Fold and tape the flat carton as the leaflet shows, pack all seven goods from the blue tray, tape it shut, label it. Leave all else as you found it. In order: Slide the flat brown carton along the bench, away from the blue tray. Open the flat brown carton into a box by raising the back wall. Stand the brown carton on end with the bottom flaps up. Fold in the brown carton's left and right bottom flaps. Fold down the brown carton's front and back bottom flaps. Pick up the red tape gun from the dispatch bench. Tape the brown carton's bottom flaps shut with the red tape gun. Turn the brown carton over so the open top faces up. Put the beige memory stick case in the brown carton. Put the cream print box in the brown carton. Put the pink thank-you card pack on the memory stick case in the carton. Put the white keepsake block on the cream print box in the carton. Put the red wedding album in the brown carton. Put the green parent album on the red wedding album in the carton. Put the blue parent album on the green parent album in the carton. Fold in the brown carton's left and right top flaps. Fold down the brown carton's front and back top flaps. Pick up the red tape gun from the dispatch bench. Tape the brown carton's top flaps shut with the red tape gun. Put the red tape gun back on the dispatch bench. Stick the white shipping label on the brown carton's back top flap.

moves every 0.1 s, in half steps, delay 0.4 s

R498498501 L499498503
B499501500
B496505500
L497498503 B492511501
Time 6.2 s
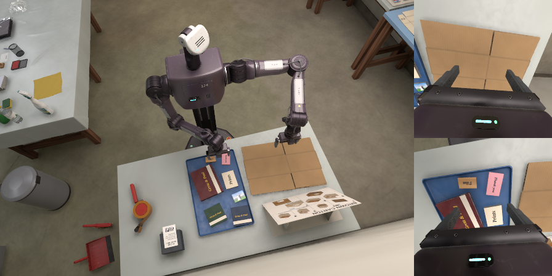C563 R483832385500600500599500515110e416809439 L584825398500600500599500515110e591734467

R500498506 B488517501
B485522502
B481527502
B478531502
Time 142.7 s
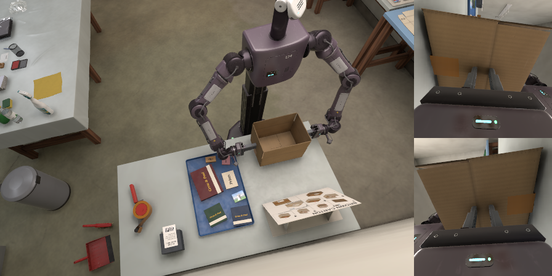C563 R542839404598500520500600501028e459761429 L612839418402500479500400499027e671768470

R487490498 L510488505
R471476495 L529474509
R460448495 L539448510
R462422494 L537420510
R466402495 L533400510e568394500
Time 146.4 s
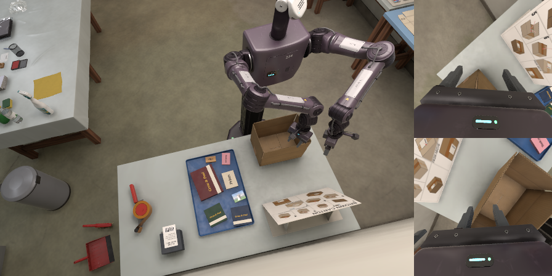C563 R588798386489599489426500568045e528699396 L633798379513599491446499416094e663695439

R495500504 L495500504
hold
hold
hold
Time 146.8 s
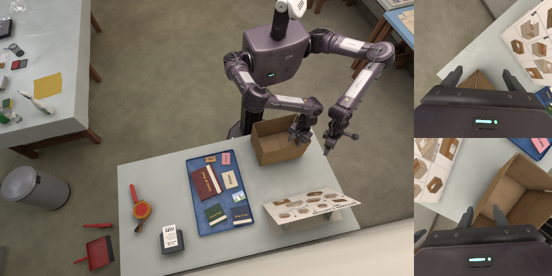C563 R588799386489599489426500568045e528699396 L633798378513599491446499416094e663695438

B500499497
B501496489
R497498503 L497498503 B501492477
L494498500501500497500 B502488466
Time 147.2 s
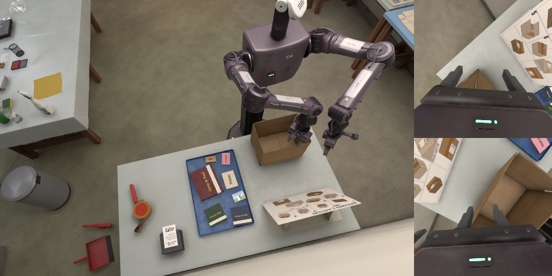C563 R587799386489599489426500567045e527699396 L633798378513599491446499416094e663695438

B502484455
B503481445
B503478438
B503477432
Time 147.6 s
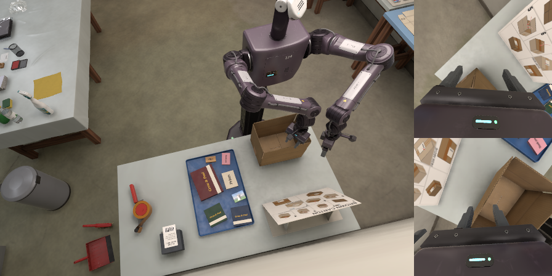C563 R583799385489599489429499570045e522699396 L628798376512599490443499418094e659695434

B503475428
B503474426
B503474425
B503475426
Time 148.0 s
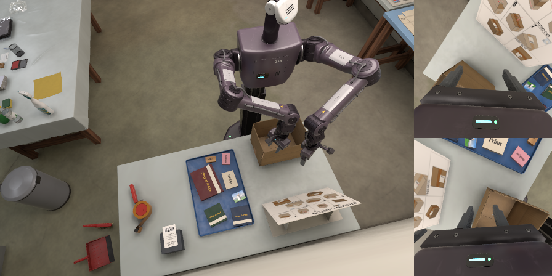C563 R555799379487599492441499581045e498699400 L598798363511599489431500428094e639695415

B503476429
B503477435
B503480442
B502483451
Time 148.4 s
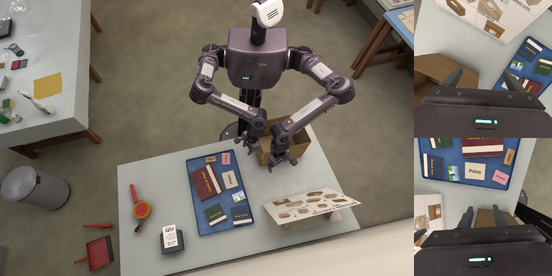C563 R518799380486599495461499592045e468699413 L556798354509599487416500446094e608695396

B502486460
B501490470
B501494482
hold
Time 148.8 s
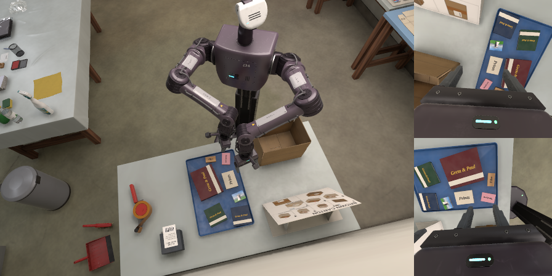C563 R485799387485599497480500598045e443699430 L517798354506599485407500464094e577695385

hold
hold
hold
hold
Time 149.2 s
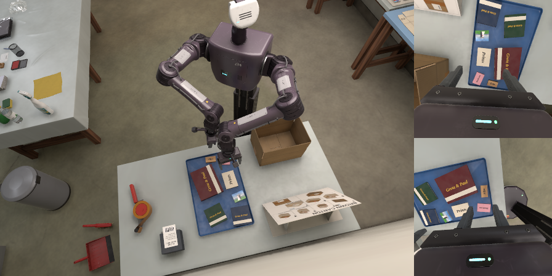C563 R470799394485599499490500599045e433699440 L499798358505599485404500473094e561695382

hold
R498544505e517512488 L496544506
R498590507500500500503e523534480 L495590504
R499608504e519558476 L494610502500502500500
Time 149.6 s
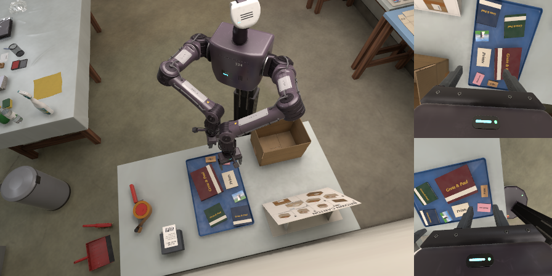C563 R472799393485599499490499599045e433699440 L500798357504599485404500473094e561695382

R499606503498502501500e514566480 L494606502e473582488
R498606505e518570483 L493606504e486594490
R501604508e520570485 L494604506e486602496
R501602508 L494604508498502501500
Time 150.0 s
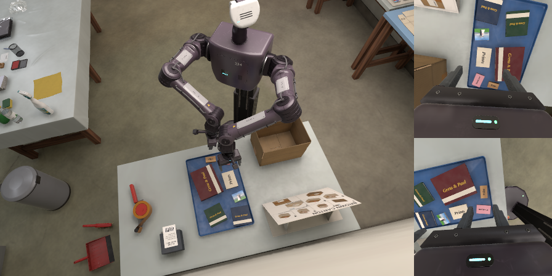C563 R471809394485599499490499599045e435702438 L499808358505599485404500473094e558701380

R498596507e511584501 L496596508
R499558504e501562504 L497556503e484550510
R498518505 L499516503
hold
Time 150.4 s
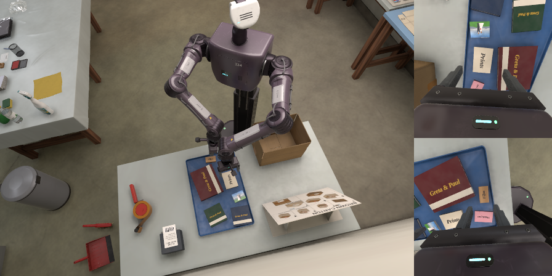C563 R471833394484599499491499600048e439717434 L497832357504599485403500474094e554720379

hold
hold
hold
R498498501 L499498498
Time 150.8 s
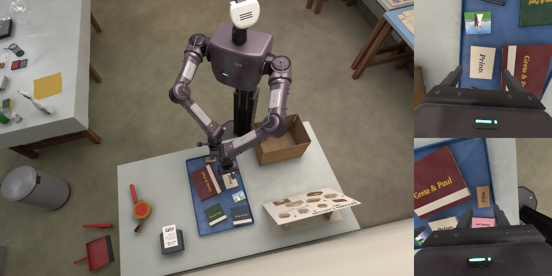C563 R471847394484599499491500600048e441729434 L497846358504599485403500475094e551731380

R497498499 L499498498
hold
R501498502
hold
